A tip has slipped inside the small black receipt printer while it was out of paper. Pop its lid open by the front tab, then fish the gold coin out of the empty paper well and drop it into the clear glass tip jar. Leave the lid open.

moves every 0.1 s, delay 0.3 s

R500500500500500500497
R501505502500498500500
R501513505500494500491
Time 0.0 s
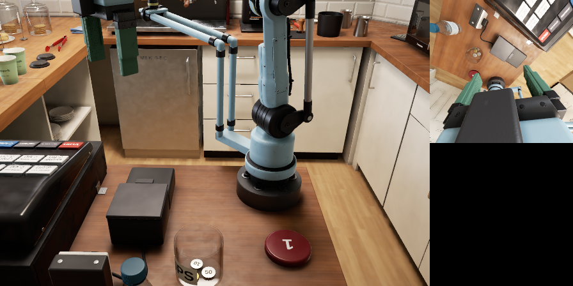C529 R457551404500600500431500573094

R502524510500489500500
R502534515500484500484
R503541518500482500500
R503544519500481500494
R503544519500480500500
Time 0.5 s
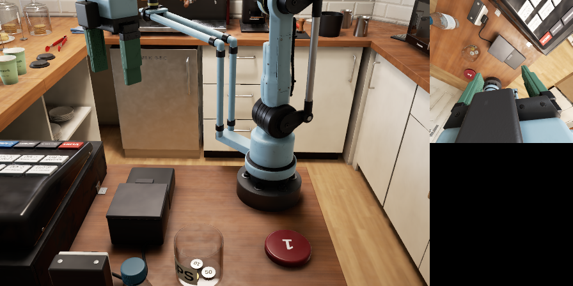C529 R458559407500600500422500562078

R503544519501480500493
R503545519501480500500
R504545519500480500495
R503548518500481500500
R503551517500482500500
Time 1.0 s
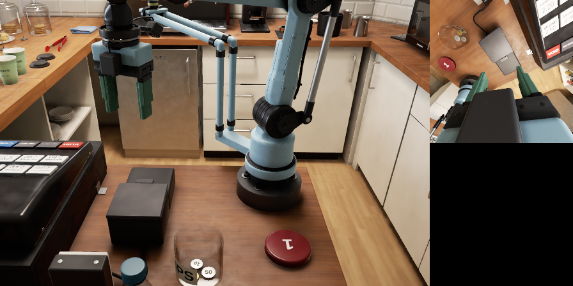C529 R460582417500600500405500533065

R502554515501486500500
R502554512501490500500
R502547508501494500500
R501535505500497500497
R500520502500500500497
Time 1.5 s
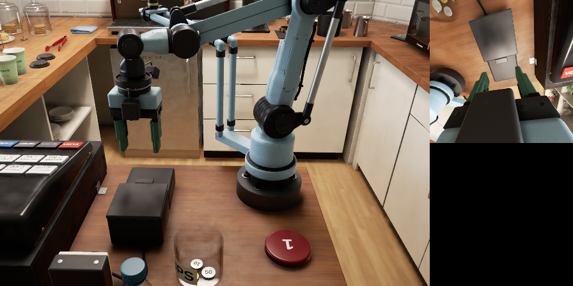C529 R461608425500600500400500506060

R500508501500500500497
hold
hold
hold
hold
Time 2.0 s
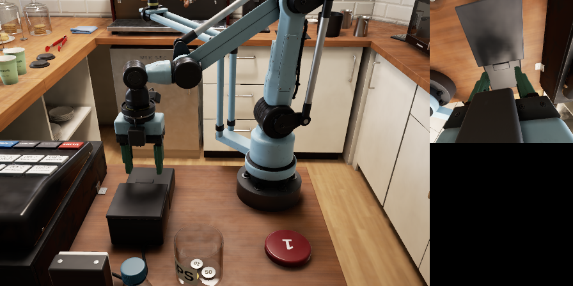C529 R461618426500600500400500503057

hold
R499508500
R499516500
R499519500
R500517500
R500511500
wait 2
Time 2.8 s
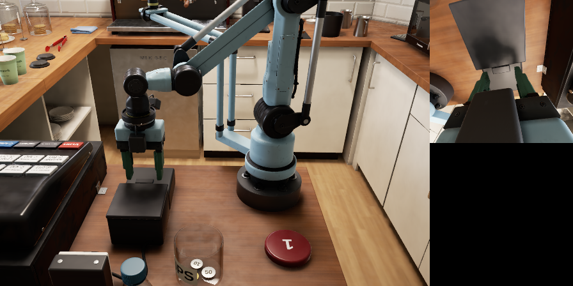C529 R461624426500600500400500503057

R500499500500500500479
hold
R500500500
hold
hold
hold
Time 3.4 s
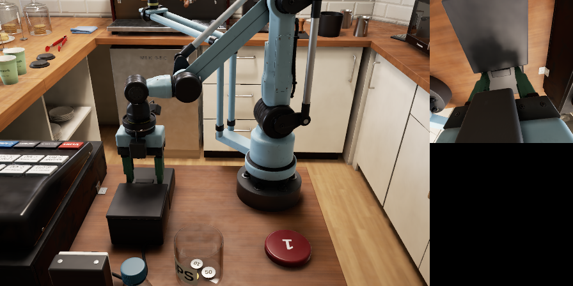C529 R461626426500600500400500503047

R500499500
R500494500
R500486499
R500477496
R500471493
R500466487
R499463481499500500506
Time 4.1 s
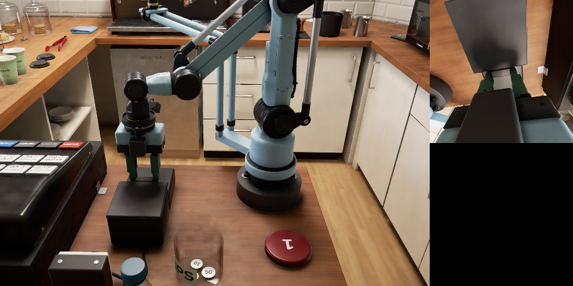C529 R461622426500600501400500503040

R499464473
R499467467
R499471461
R499477458
R499485457
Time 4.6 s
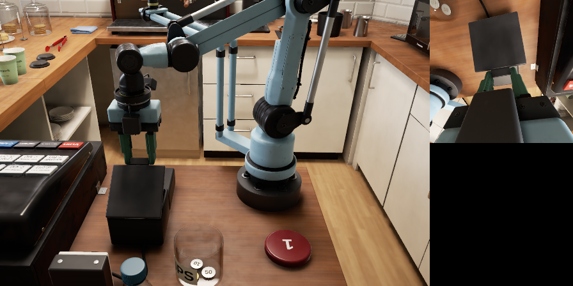C529 R461605418500600502400500503040

R499491458
R499497462
R499501467
R500503474
R500504482499500500514
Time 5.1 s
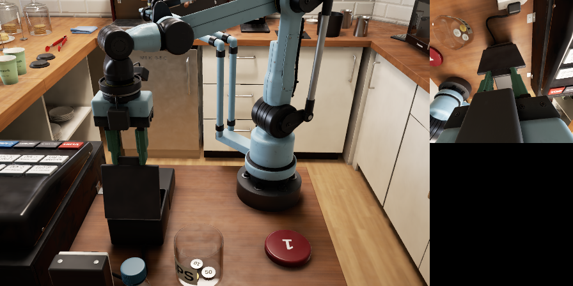C529 R460595398500600501400500503040

R500503489
R500502495
hold
hold
hold
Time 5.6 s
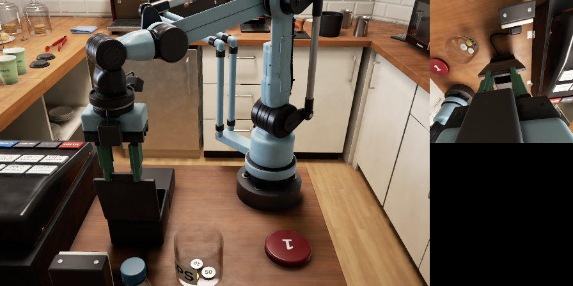C529 R460596388500600501400500503040

hold
hold
R500499509
R500498520500500500494
R500500535
R501506543500500500490
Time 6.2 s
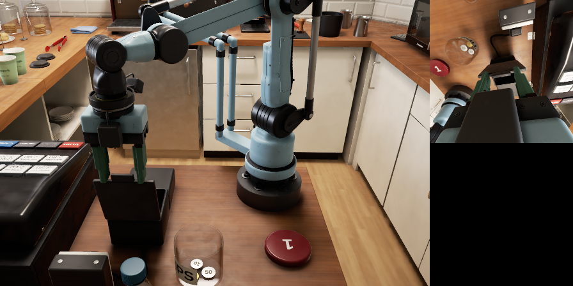C529 R460597388500600500400500503054

R501521540
R501536529500500500489
R500547516
R500552506
R500553501
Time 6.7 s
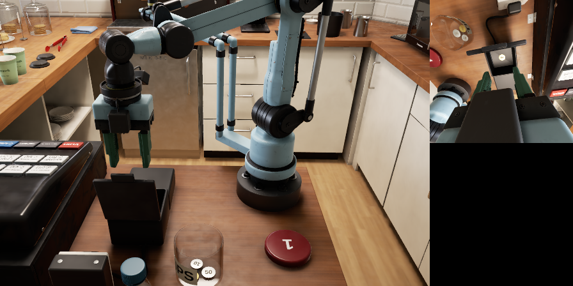C529 R460600403500600500400500503044

R500552500
R500548500
R500542500
R500533500
R500524500
